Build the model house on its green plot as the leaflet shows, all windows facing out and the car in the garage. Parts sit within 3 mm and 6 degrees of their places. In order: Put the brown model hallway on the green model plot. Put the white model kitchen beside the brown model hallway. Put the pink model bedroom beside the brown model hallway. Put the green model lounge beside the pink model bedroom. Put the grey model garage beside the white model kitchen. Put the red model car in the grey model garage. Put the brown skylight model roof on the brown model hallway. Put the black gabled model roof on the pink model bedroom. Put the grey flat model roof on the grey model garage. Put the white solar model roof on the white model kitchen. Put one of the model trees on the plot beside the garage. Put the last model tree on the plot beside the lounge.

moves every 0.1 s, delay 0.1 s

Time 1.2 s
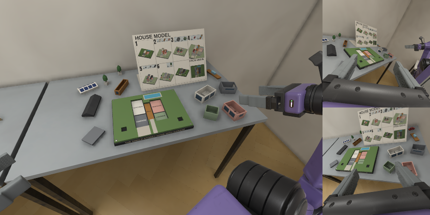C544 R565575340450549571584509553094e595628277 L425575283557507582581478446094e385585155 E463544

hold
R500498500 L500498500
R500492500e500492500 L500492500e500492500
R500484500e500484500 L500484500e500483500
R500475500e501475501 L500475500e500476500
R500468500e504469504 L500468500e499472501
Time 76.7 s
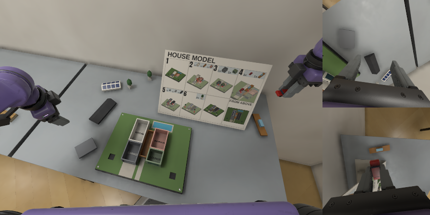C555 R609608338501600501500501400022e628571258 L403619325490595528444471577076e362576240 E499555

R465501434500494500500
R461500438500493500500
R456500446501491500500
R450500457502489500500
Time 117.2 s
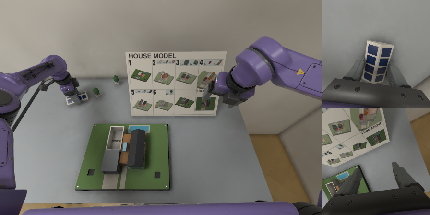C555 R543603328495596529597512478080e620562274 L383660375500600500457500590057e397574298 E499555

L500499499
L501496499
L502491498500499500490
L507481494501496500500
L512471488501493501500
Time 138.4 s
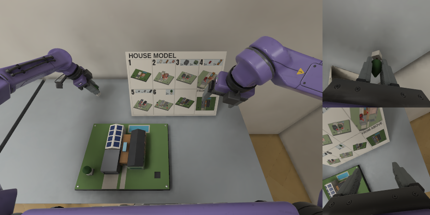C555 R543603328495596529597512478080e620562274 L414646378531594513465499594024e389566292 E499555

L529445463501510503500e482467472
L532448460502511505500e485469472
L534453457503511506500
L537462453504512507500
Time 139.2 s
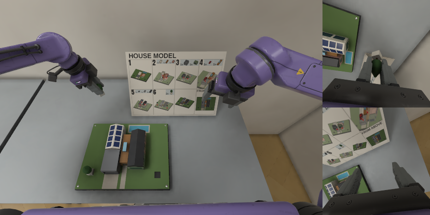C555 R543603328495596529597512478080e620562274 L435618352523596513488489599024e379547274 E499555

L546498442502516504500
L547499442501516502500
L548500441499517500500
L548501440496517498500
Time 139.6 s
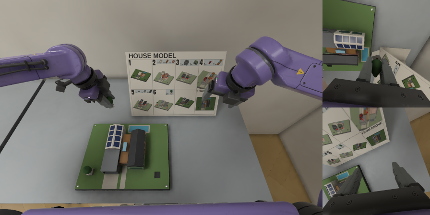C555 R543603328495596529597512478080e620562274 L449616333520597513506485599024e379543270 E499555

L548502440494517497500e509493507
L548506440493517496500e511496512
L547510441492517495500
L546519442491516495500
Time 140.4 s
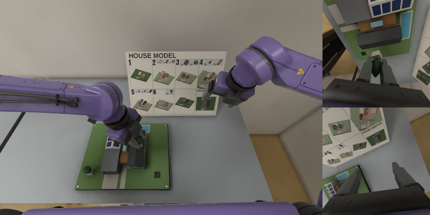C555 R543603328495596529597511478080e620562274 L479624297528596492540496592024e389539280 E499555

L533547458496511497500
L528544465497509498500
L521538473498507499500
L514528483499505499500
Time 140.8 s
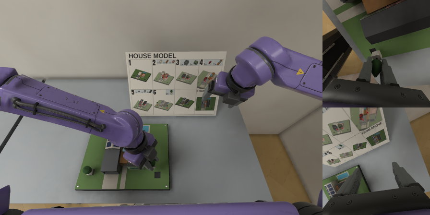C555 R543603328495596529597511478080e620562274 L490639283528595484551500586024e402543293 E499555

L507519491
L503510496
hold
hold
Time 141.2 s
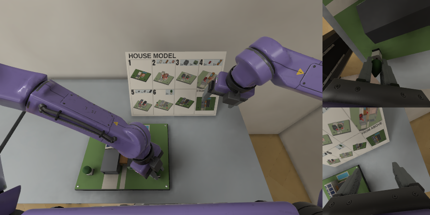C555 R543603328495596529597512478080e620562274 L493646279528594481555500583024e410545297 E499555

hold
L499502500
L499503500499500500500
L499504500
L499504500
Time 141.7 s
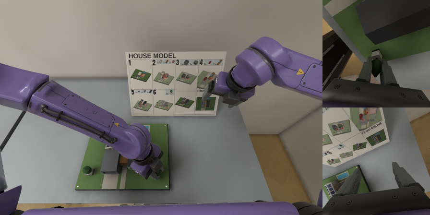C555 R543603328495596529597512478080e620562274 L493647279528594481555500583024e410546298 E499555

L500503499
L501503499
hold
L500503500
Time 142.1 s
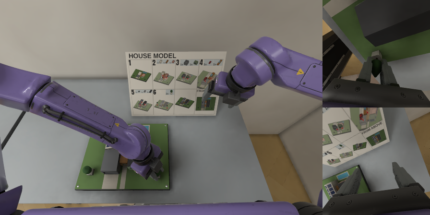C555 R543603328495596529597512478080e620562274 L493648279528594481555501583024e410546298 E499555

hold
hold
hold
hold
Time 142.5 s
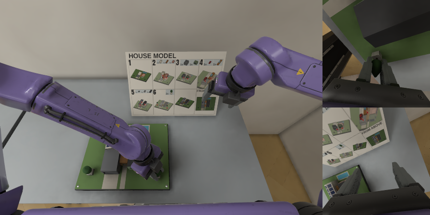C555 R543603328495596529597512478080e620562274 L493649279528594481555501583024e411547298 E499555

L500502500
L500503500
L500504500
L500503500501500500510
L500502500501500500509
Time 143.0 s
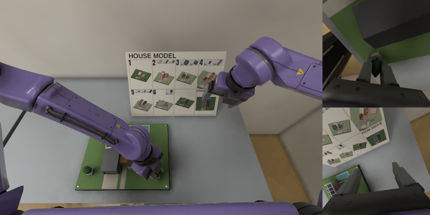C555 R543603328495596529597512478080e620562274 L493650279528594481555501583024e411547299 E499555

Le499502501
hold
L500499500
L500495500
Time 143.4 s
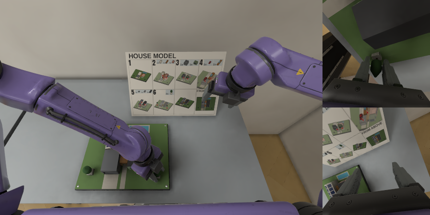C555 R543603328495596529597512478080e620562274 L493650279528594481555500583033e411548299 E499555

L500489500
L500479500
L499470500
L497461502500500501500
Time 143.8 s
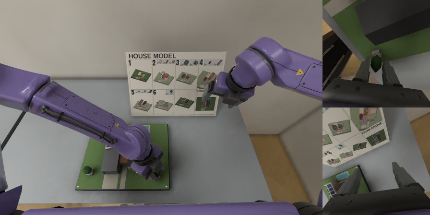C555 R543604328495596529597512478080e620562274 L493646279528594482555500583033e410546298 E499555

L492456505501500501540e476483478
L484454511503500503540e469483473
L476454518506500504529e465484467
L467456529509499506500e463485463
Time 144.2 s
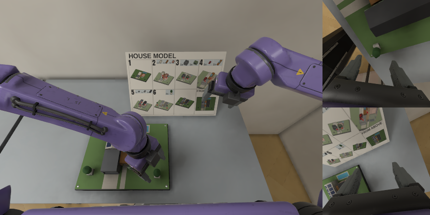C555 R543603328495596529597512478080e620562274 L490632281527595484555499584074e403540291 E499555

L461458537512499507500
L456465545514499508500
L453472550515499508500
L449481552516498508500
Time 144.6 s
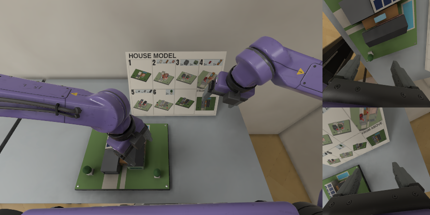C555 R543603328495596529597512478080e620562274 L478619293520598497554492583080e391536279 E499555

L445488551516498509500e470511472
L439494547514498509500
L435497540512499509500
L431499531509499509500
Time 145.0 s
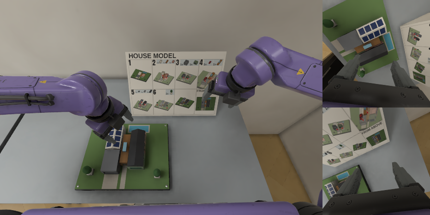C555 R543603328495596529597512478080e620562274 L460615308512598513554483582080e381539269 E499555

L428500522506499509500
L426500512504499509500
L425501503502499508500e467557454
L426503494501499508500e471574453
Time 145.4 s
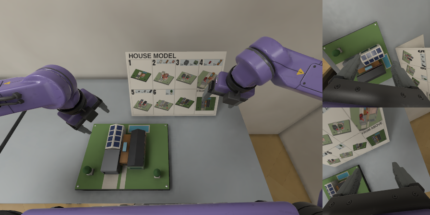C555 R543603328495596529597512478080e620562274 L437615315503598520555482581080e370549257 E499555

L426505489500499508500
L426507489501499509500
L427508492502499509500
L432509498503498509500
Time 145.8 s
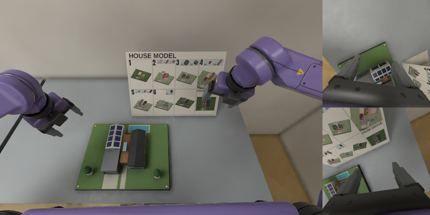C555 R543603328495596529597512478080e620562274 L414616312496598521556485581080e362574241 E499555

L439509503504498508500
L453507506503499507500
L467505506503499505500
L482503504
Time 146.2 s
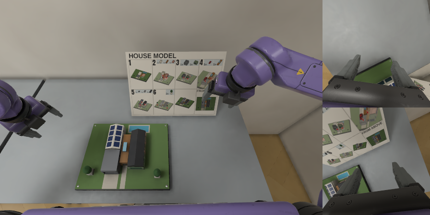C555 R543603328495596529597512478080e620562274 L396618313489596525556486581080e364592231 E499555

hold
hold
hold
hold
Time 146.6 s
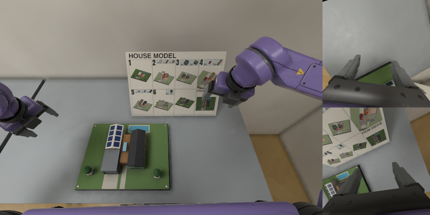C555 R543603328495596529597512478080e620562274 L393618314487596526556486582080e364594229 E499555

hold
hold
hold
hold
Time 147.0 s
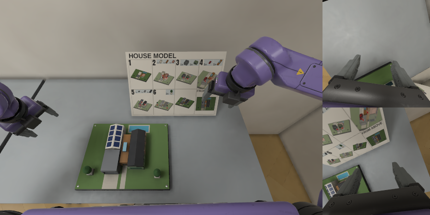C555 R543603328495596529597512478080e620562274 L393618314487596526556486582080e364594229 E499555

hold
hold
hold
hold
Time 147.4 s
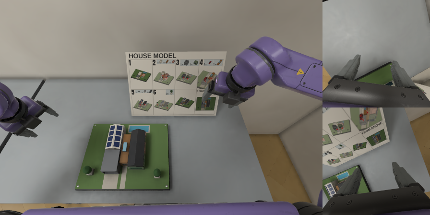C555 R543603328495596529597512478080e620562274 L393618314487596526556486582080e364594229 E499555

done
